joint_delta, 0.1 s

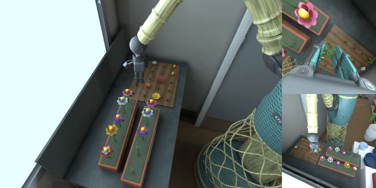R joints 145 21 -12 108 -20 -34 3, 673 -468 195, 1 -1 -100, -16 -99 1, 32. Torso joints 638. Base. Camera 808 222 912, -13 -62 -78, -97 22 -2

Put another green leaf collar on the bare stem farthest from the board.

R503468537503512486506497 B500500500
